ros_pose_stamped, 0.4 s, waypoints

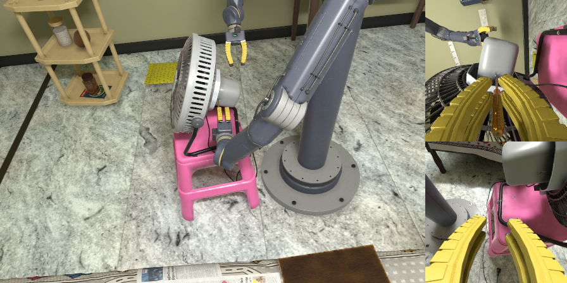R 370 -202 658, 0 77 -64, 100 0 0, 35. L 451 135 672, 1 -100 -3, 6 3 -100, 10. Camera 424 1111 1589, 6 -67 -74, -100 2 -10
right_pose: {position: {x: 0.3699, y: -0.2020, z: 0.6583}, orientation: {x: -0.640, y: -0.641, z: -0.300, w: 0.299}}
right_gripper: {position: 0.0346}
left_pose: {position: {x: 0.4506, y: 0.1350, z: 0.6720}, orientation: {x: 0.018, y: 0.717, z: -0.696, w: 0.027}}
left_gripper: {position: 0.0096}

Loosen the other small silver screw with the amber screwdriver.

right_pose: {position: {x: 0.3698, y: -0.2022, z: 0.6583}, orientation: {x: -0.640, y: -0.642, z: -0.300, w: 0.299}}
right_gripper: {position: 0.0338}
left_pose: {position: {x: 0.4551, y: 0.1346, z: 0.6850}, orientation: {x: -0.291, y: 0.656, z: -0.637, w: -0.282}}
left_gripper: {position: 0.0000}
